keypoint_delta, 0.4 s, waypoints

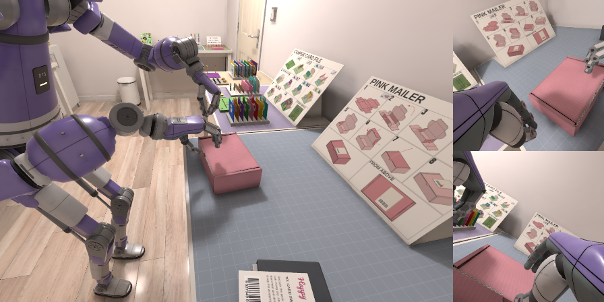R -51 326 509, 45 86 23, 83 -50 24, 43, tips 15 18 125, 21 74 126, 4 78 125, -13 75 121. L -65 311 699, -15 96 -24, -98 -12 14, 0, tips 14 -42 124, 21 -51 125, 4 -49 125, -13 -51 122. Base. Camera 1214, 2 56 83, 100 -3 0

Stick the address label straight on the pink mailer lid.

R490503410549481495517486480t500509499i500493499m500490500r500494500 L506500491t500497499i499503499m500500500r500500500 B500500500
